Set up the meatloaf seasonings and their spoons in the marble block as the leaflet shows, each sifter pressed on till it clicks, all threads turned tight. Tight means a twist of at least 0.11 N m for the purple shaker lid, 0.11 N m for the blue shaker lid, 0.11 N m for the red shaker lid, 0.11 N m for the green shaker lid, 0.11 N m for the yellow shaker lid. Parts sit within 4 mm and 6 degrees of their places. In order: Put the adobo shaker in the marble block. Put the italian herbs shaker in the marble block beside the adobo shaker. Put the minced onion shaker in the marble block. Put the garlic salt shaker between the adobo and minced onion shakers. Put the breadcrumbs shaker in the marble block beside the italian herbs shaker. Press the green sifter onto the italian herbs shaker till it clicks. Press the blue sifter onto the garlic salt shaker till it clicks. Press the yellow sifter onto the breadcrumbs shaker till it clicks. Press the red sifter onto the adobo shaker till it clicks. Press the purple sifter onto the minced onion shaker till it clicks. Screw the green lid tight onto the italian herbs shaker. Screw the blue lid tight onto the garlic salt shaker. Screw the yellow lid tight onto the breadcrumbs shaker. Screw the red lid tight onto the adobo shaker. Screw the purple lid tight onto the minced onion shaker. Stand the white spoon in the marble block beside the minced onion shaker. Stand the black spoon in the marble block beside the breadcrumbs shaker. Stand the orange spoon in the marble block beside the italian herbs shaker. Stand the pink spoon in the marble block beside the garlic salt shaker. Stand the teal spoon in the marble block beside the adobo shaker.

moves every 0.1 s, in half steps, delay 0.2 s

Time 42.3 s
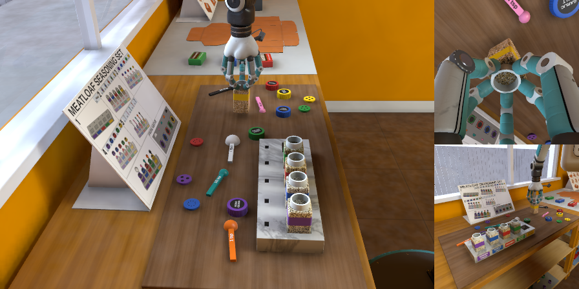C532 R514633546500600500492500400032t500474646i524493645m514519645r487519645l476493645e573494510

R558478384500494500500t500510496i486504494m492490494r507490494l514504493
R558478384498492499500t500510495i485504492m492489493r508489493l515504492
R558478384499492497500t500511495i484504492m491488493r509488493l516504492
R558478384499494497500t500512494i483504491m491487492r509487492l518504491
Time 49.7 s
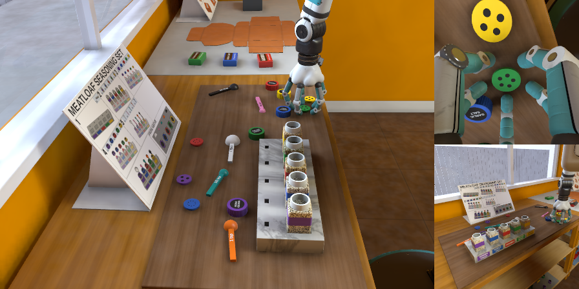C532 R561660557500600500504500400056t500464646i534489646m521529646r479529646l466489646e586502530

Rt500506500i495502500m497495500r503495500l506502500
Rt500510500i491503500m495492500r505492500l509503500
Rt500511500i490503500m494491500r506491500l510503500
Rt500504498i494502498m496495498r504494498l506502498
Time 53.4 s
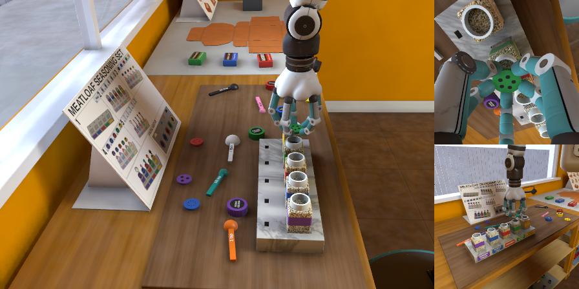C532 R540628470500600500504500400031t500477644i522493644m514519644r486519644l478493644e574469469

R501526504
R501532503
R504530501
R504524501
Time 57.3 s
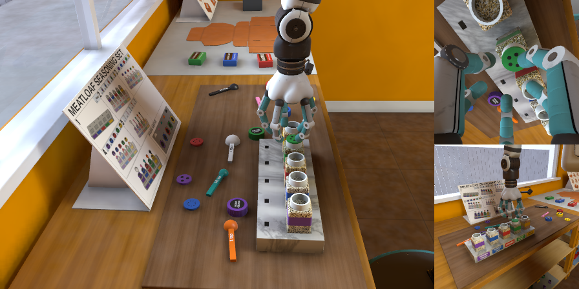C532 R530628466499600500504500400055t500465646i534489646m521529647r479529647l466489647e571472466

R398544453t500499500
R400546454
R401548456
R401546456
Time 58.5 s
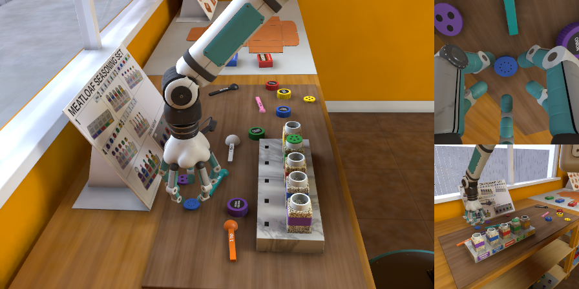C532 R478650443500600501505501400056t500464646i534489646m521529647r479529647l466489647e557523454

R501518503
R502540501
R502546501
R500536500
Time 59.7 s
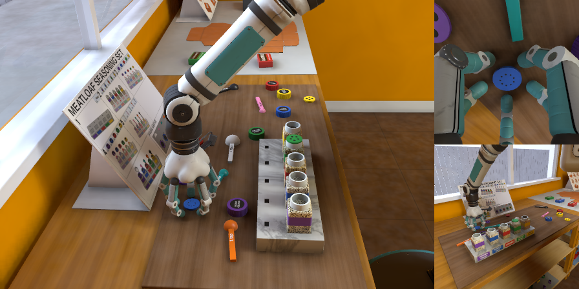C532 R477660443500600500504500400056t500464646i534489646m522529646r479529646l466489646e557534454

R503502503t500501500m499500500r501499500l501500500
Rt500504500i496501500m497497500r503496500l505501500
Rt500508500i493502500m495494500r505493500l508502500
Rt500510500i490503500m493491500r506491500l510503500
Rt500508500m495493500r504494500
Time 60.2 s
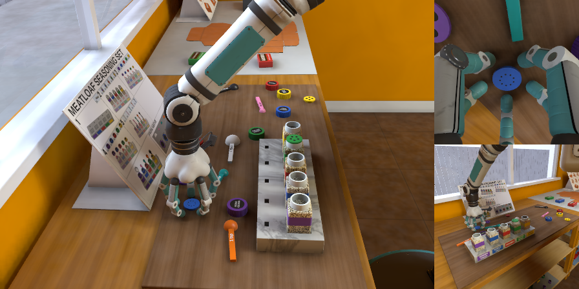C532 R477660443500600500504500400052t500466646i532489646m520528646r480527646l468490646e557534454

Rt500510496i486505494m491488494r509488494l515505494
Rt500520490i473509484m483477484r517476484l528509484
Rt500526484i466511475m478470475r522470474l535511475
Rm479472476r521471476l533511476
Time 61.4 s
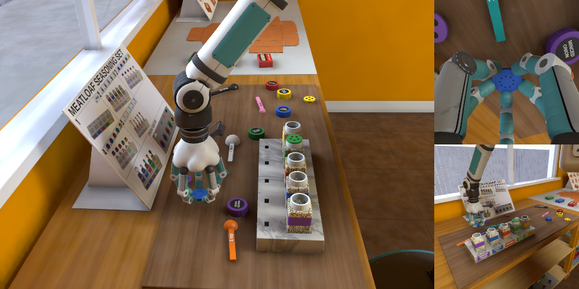C532 R487650441499600500504500400031t500477645i522493645m514519645r486519645l478493645e558510452

R608440486
R615440484
R617442484
R615448486
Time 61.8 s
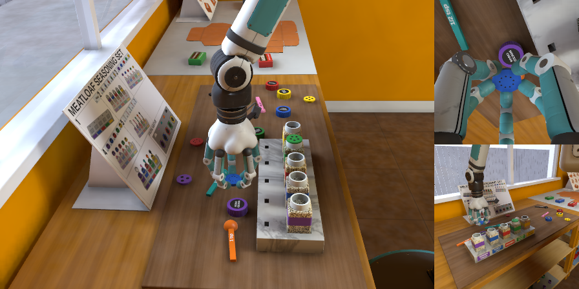C532 R508637438499600500504500400031t500477645i522493645m514519645r486519645l478493645e565486449

R603460488
R579482491
R553498494
R526502498
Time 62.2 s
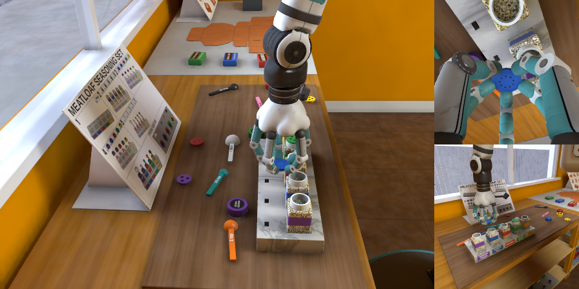C532 R531627434499600500504500400031t500477645i522493645m514519645r486519645l478493645e574472446

hold
hold
R501512503
R501526503
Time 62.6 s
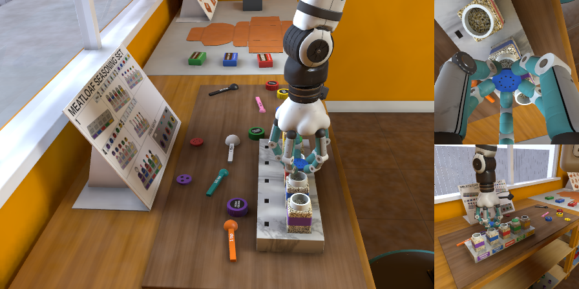C532 R536628433500600500504500400031t500477645i522493645m514519645r486519645l478493645e575471445

R501532503
R501528503i468510478m481472477l532512476
R504524501
R504520501
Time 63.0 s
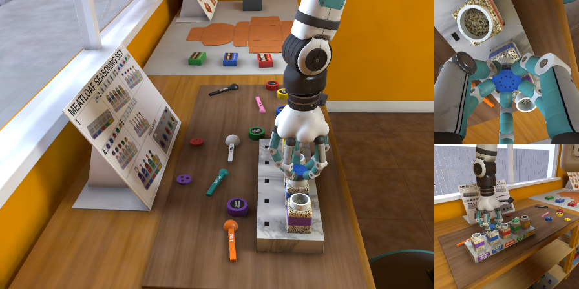C532 R536634433500600500504500400031t500477645i522493645m514519645r486519645l478493645e572477444

R504520501
R504526501i467511477m479472477l533510477
R504528501
R504530501
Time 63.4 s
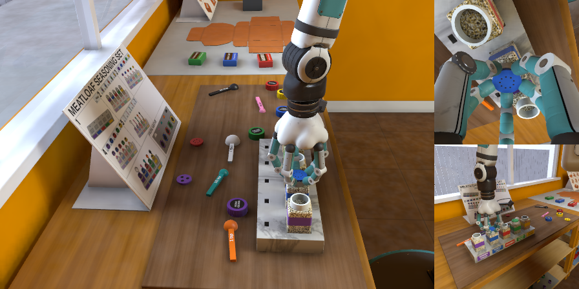C532 R536636433499600500504500400030t500477645i522492644m514519644r487519645l478493644e571478444

hold
hold
R504518501
R503508503
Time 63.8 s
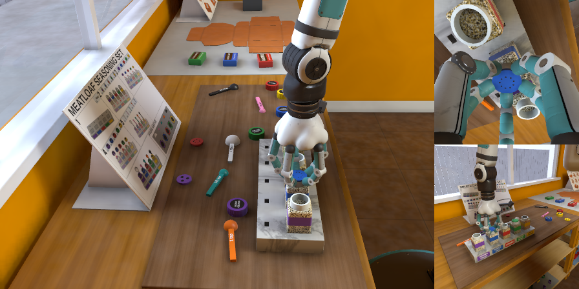C532 R536636433499600500504500400030t500477645i522492644m514519644r487518644l478493644e571478444

R503500503
R504492501
R504490501
R503488503
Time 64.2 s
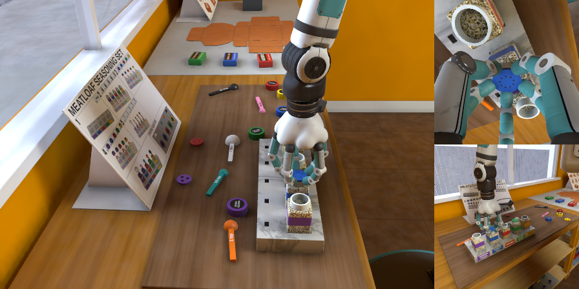C532 R536635433500600500504500400031t500477645i523492645m514519645r486519645l478493645e571477444

hold
hold
hold
R502504501t500518490i474508484m484478483r516478483l526509483
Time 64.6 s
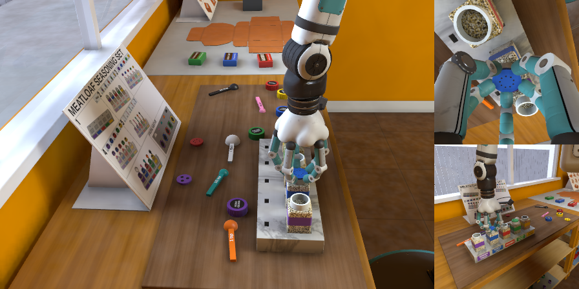C532 R536634433500600500504500400031t500477645i523492645m514519645r486519645l478493645e572476444

R502508501t500506497i490503496m494492496r506492496l510503496
Rt500499500i500500501m500500501r500500501l500500501
R501500503i501500500m500501500r500501500l499500500
Rr500500499
Rt500500499i500500499m500500499r500500499l500500499
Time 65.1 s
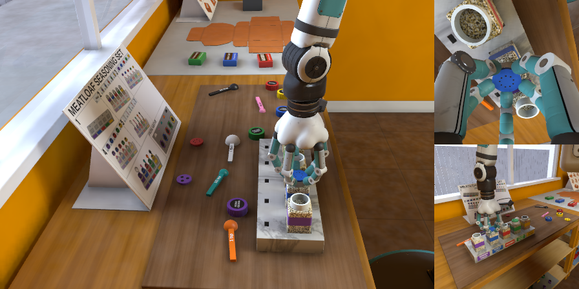C532 R536635433500600500504500400034t500475645i524492646m515520646r485520646l477492646e571477444

Rt500498499i502499499m501502499r499502499l498499499
Rt500492500i507498500m505506500r495507500l492497500
Rt500490502i510497501m507509501r493509501l489497501
Rt500493502i507498501m505506501r495507501l492498501
Ri504499501m502503501r498503501l496499501
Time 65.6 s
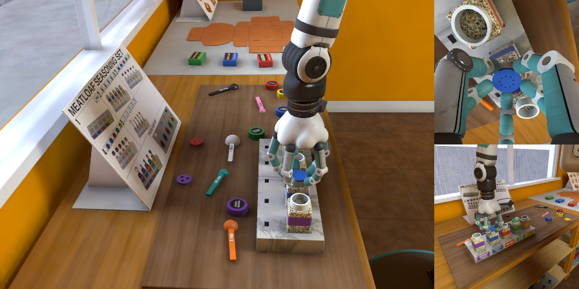C532 R536635433500600500504500400044t500469645i528490645m518524645r482524645l472490645e571477444

R503494505
R506476515
R508458532
R515458568
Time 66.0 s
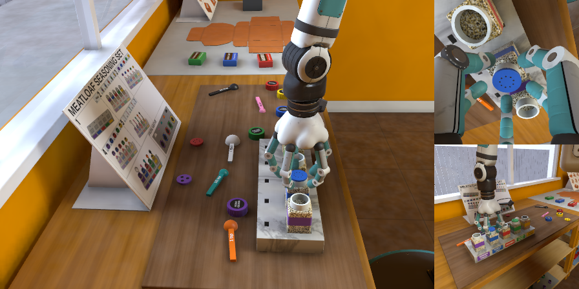C532 R536634434500600500504500400055t500465646i534489646m521529646r479529646l466489646e572475445

R525472601
R527488621
R529500628
R529506628
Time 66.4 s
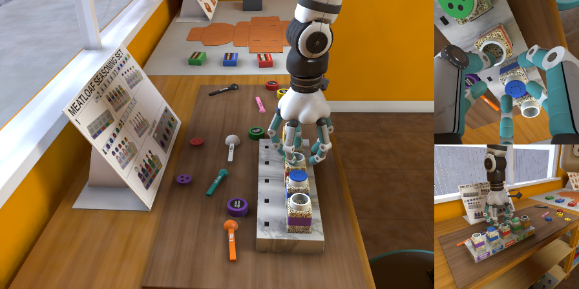C532 R540627451500600500504500400055t500465646i534489646m521529646r479529646l466489647e574468458

R531508627
R531508628
R531510628
R531510628
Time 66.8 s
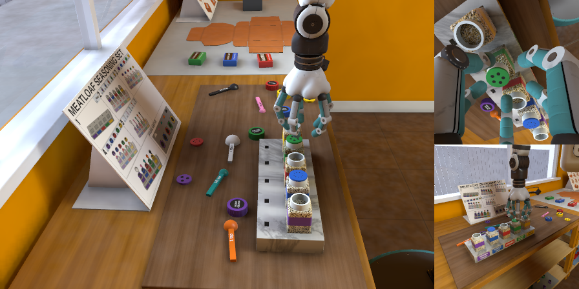C532 R546629479500600499504499400055t500465646i534489646m521529646r479529646l466489647e575468478

R528510630
R528508630
R531508628
R531510628
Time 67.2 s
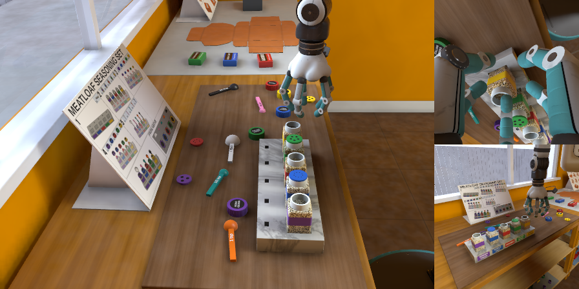C532 R553631507500600499504499400055t500465646i534489646m521529646r479529646l466489647e580471498

R529510628
R529510628
R529508628
R529514626
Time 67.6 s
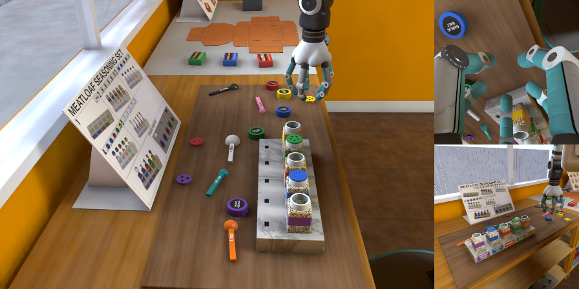C532 R560633535499600499504499400055t500465646i534489646m521529646r479529646l466489647e588475515

R528522623
R526540610
R522558592
R513564555
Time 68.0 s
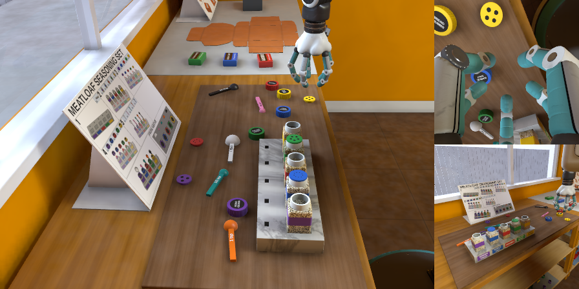C532 R566638563500600499504499400055t500465646i534489646m521529646r479529646l466489647e595486530

R506558525
R503534505
hold
hold
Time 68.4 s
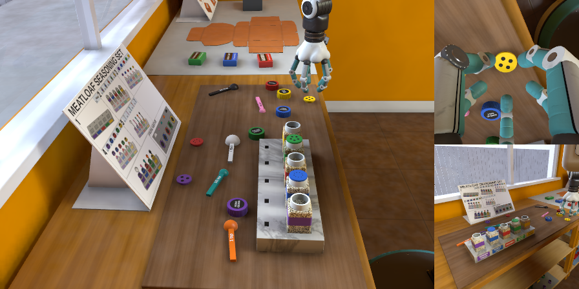C532 R569651574500600499504499400055t500465646i534489646m521529646r479529646l466489647e596498536

R503498499500500500500
hold
R501498498
hold
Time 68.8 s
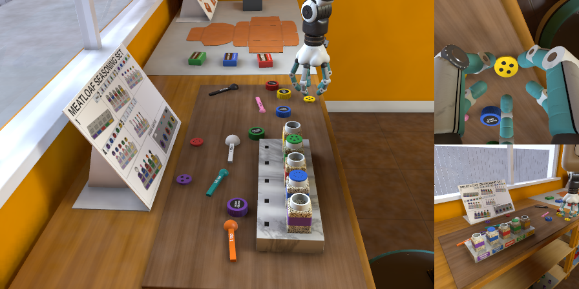C532 R569651574500600500504500400055t500465646i534489646m521529646r479529646l466489647e596498536

hold
R501496496
R502496494
hold
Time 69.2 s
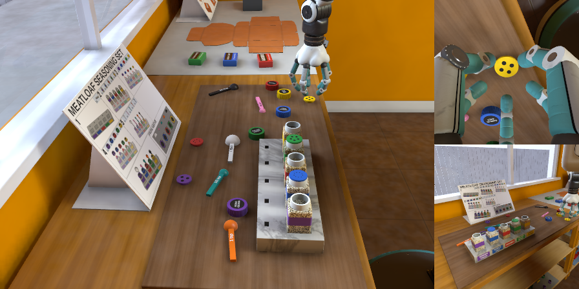C532 R568651574500600500504500400055t500465646i534489646m521529646r479529646l466489647e595498535

hold
hold
R503520499
R502540501
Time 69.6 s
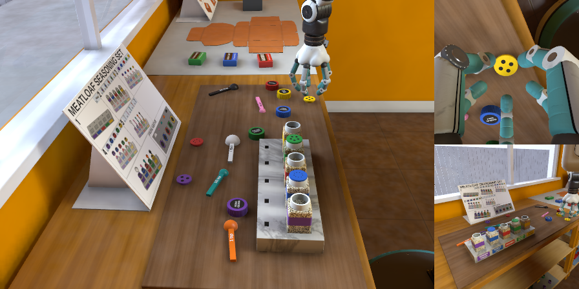C532 R568651573500600500504500400055t500465646i534489646m521529646r479529646l466489647e595498535

R502542501
R502534501
R503518497
R501504496
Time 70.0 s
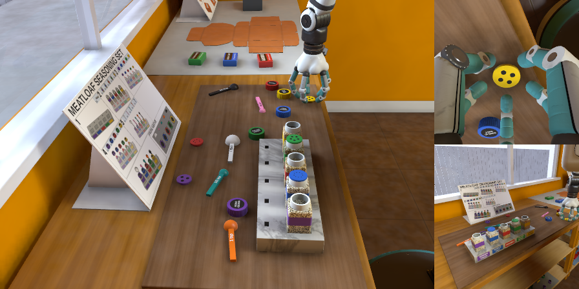C532 R568660574500600499504499400055t500465646i534489646m521529646r479529646l466489647e594506537

Rt500499500
hold
Rt500501500i499500500m499499500r501499500l501501500
Rt500505500i496501500m497496500r503496500l504502500
Rt500509500i492503500m495493500r505493500l508503500
Rt500511500i489503500m494491500r506491500l510503500
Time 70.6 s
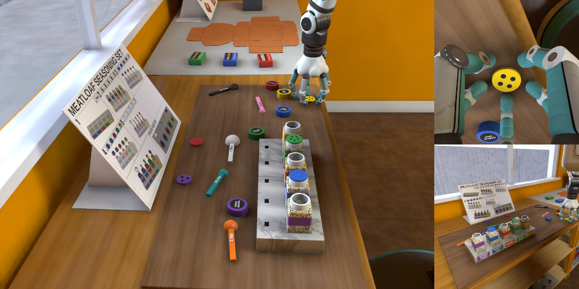C532 R568660574500600500504500400054t500465646i534489646m521528646r480528646l466489646e594506537

Rt500505500i495502500m497496500r503496500l505502500
Rt500510495i485505493m490487493r509487493l515505493
Rt500520489i473509484m482476483r517476483l527509484
Rt500526484i466511476m478470475r522470475l534511476
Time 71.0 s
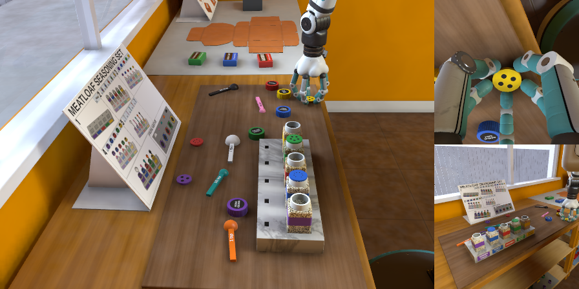C532 R568660574500600500504500400036t500474646i525492646m516521646r484521646l475492646e594506537

R503498497m479472476r521472476
R503492497i468510478m480472477
R500484494r520472477l532510478
R494478475
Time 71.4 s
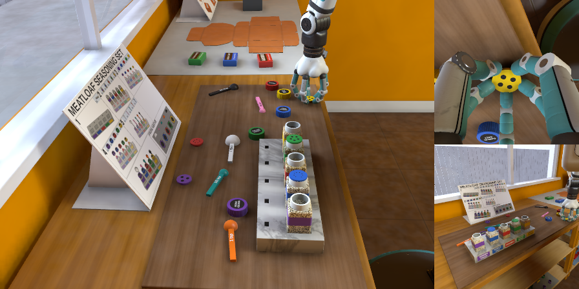C532 R569660573500600500504500400031t500477645i522492644m514519645r486519645l478493644e594506537

R487474451
R479464423
R471456404
R467454392
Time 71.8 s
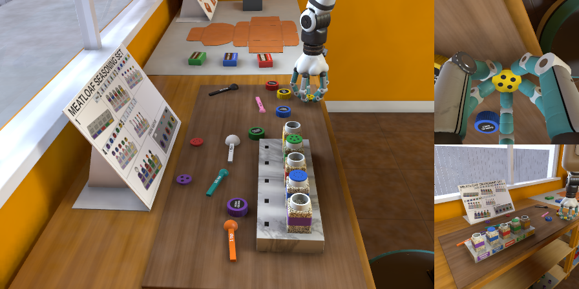C532 R566655566500600500504500400031t500477645i522492644m514519645r486519645l478493644e591498532

R466452387
R467450385
R469450384
R467452385
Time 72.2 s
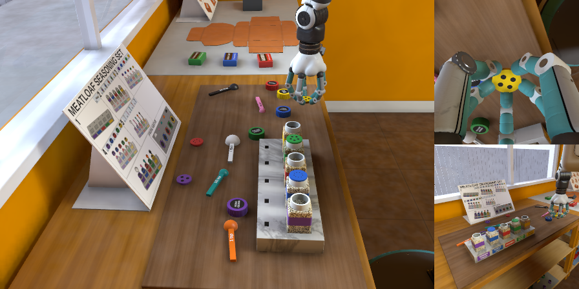C532 R558645542500600500504500400031t500477645i522492644m514519645r486519645l478493644e583485518

R467452385
R467452385
R466452387
R467458390
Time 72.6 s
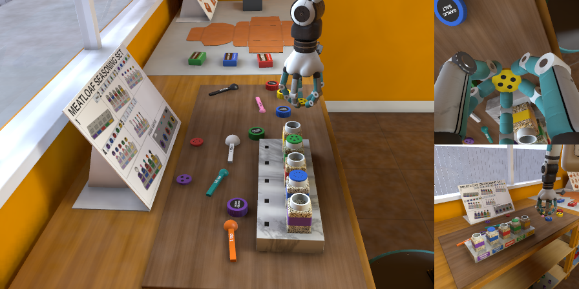C532 R550635517500600500504500400031t500477645i522492644m514519645r486519645l478493644e578474499

R469466397
R477484418
R484502442
R492506472
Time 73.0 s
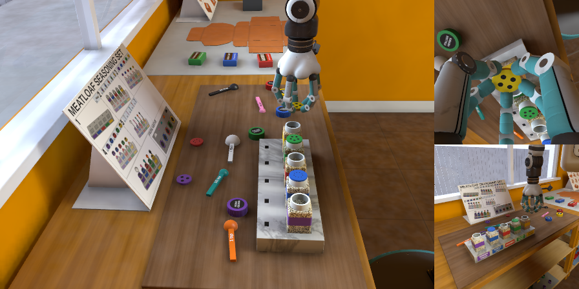C532 R543627494500600500504500400031t500477645i522492644m514519645r486519645l478493644e576468483

R498502493
hold
hold
hold
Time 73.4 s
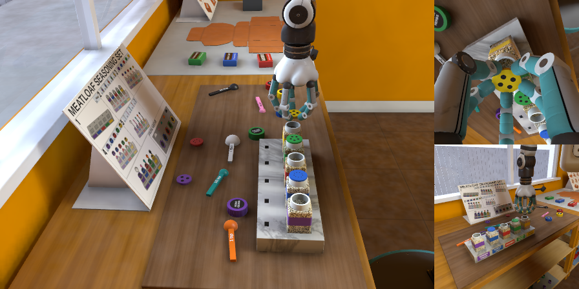C532 R541628488500600500504500400031t500477645i522492644m514519645r486519645l478493644e575469481

hold
R501500503
R503500505
hold
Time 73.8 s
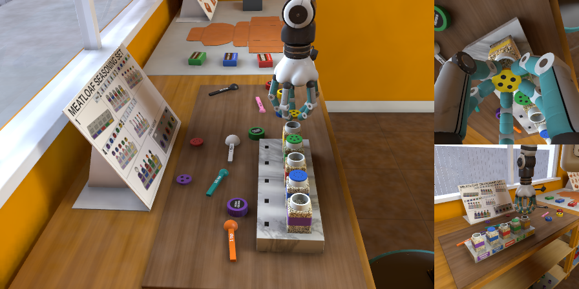C532 R541628488500600500504500400031t500477645i522492644m514519645r486519645l478493644e575469481

hold
hold
R500512500
R500526500
R502532501
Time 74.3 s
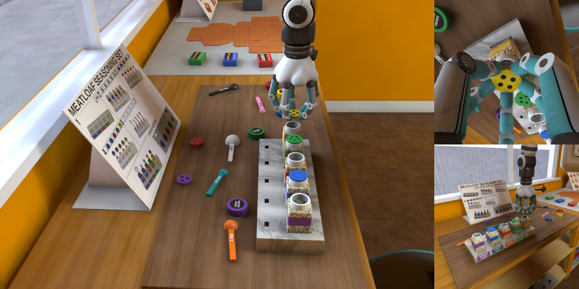C532 R541628489500600500504500400031t500477645i522492644m514519645r486519645l478493644e574470482

R502530501
R502524501l532509478
R502520501
R502520501
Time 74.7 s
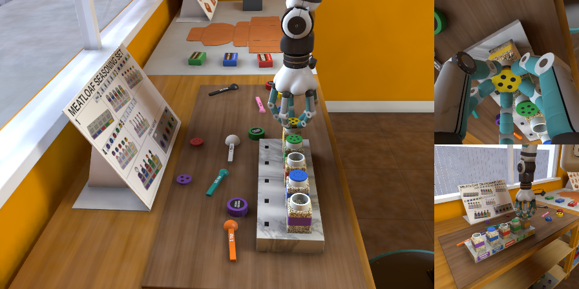C532 R541635489500600500504500400031t500477645i522492644m514519645r486519645l478493644e571475482

R502526501i468511477l532511477
R502528501
R502530501
hold
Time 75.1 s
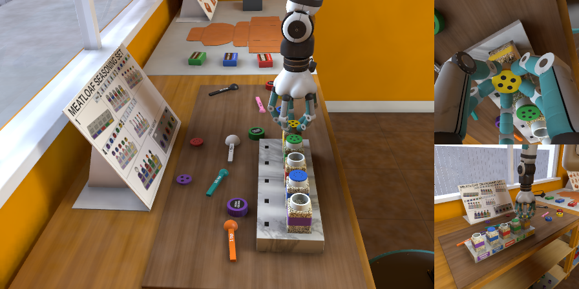C532 R541636488500600500504500400030t500477645i522492644m514519644r486519644l478493644e570476482

hold
R504518501
R504508501
R502500501
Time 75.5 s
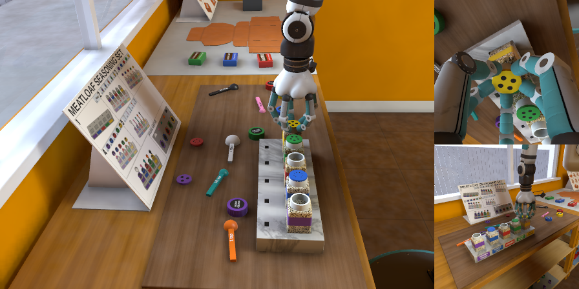C532 R541636489500600500504500400030t500477644i522492644m514519644r486519644l478493644e571476482

R502492501
R502490501
R504488501
Rm479472476r521472476
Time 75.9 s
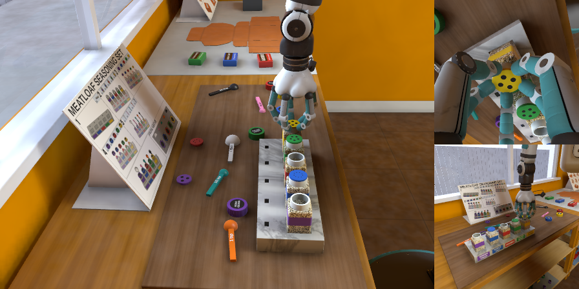C532 R541635489500600500504500400031t500477644i522493644m514519645r486519645l478493644e571475482

hold
hold
R502504501t500519490i475508484m483478483r516477483l525508484
R502510501t500507497i491503496m494492496r506492496l509503496
Rt500499500i500500501m500500501r500500501l500500501
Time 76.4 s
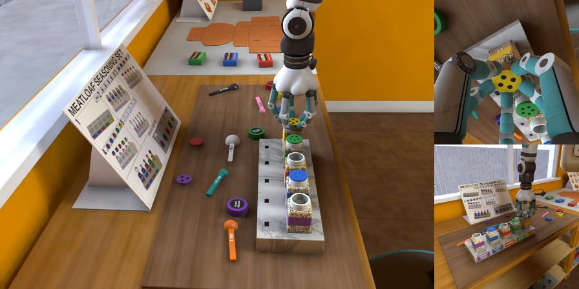C532 R541634489500600500504500400031t500477645i522493644m514519645r486519645l478493644e571475482

Ri500500499m500501500r500501500l499500500
Rt500500499i500500499m500500499
Rt500500499i500500499m500500499r500500499l500500499
Rt500498499i502500499m501502499r499502499l498500499
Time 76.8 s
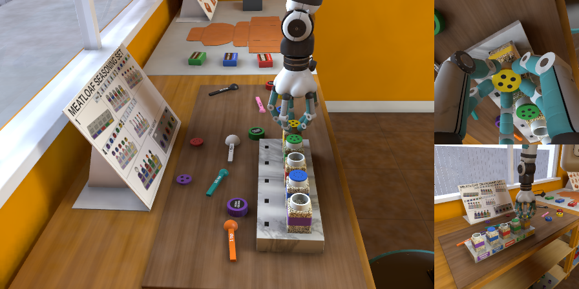C532 R541635489500600500504500400035t500474645i524492645m515521645r485521646l476492645e571475482

Rt500492500i507498500m505507500r495507500l493498500
R502500501t500490502i510497502m506509501r493509501l490497501
Rt500493502i508498502m504507502r495506501l492497502
Rm502503501r498503501
R500494500
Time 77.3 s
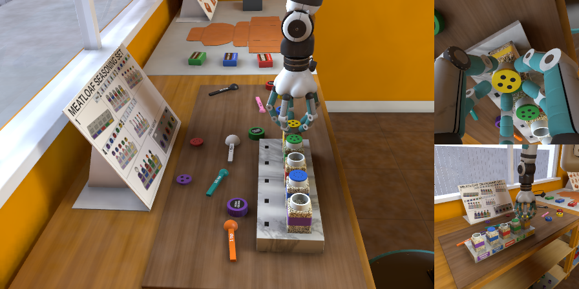C532 R541636489500600500504500400052t500466646i532490645m520527646r480527646l468490645e571476482

R490476499
R477454499
R446444497
R415446497500498500500t500499500
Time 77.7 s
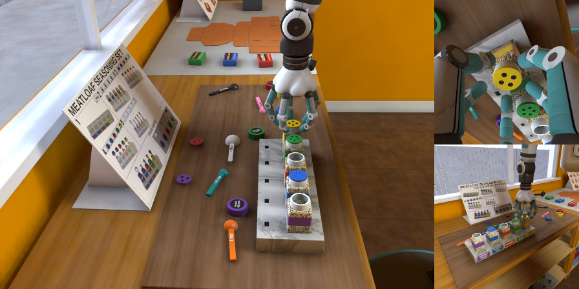C532 R540632488500600500504500400055t500465646i534489646m521529646r479529646l466489646e573472481

R394456496500496500500
R384466495
R380470493500496500500
R380474493
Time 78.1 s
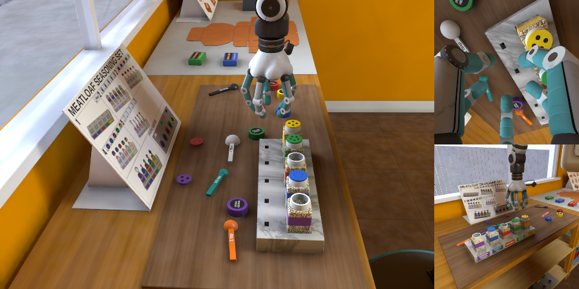C532 R520622488500600500506500400056t500464646i534489646m521529646r479529646l466489646e572473478

R380478493500498500500
R384484493500496500500
R405498495
R429512497
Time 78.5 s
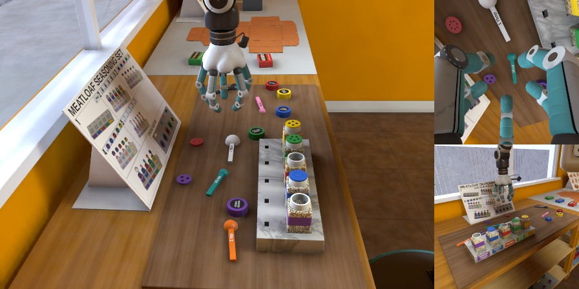C532 R493616486501600500508500400056t500464646i534489646m521529646r479529646l466489646e564485476

R463510498
R489502501
hold
hold
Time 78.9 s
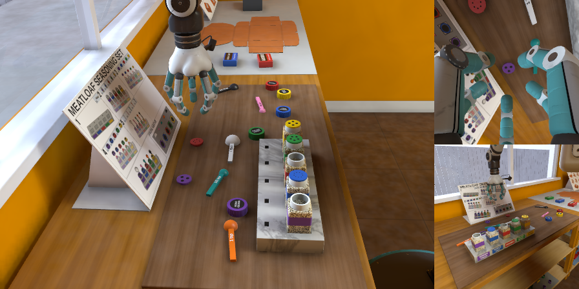C532 R479618485501600500509500400056t500464646i534489646m521529646r479529646l466489647e561495476

B500500499
B504497489
B509493472
B513491460
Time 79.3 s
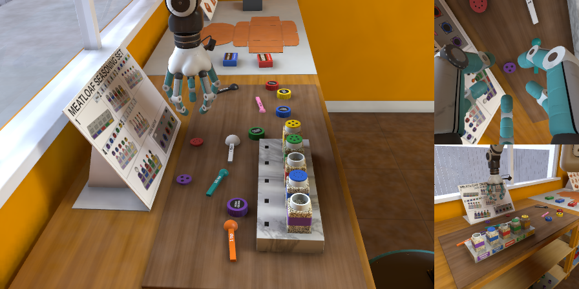C532 R480618486500600500509500400056t500464646i534489646m521529646r479529646l466489647e560494478

B513491460
B510493472
hold
hold
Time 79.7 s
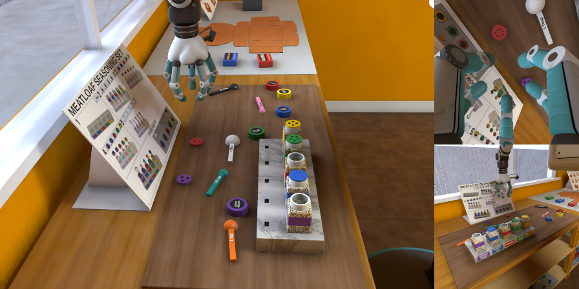C532 R477619510501600500498500400056t500464646i534489646m521529646r479529646l466489647e557494492

hold
R501498498
hold
hold
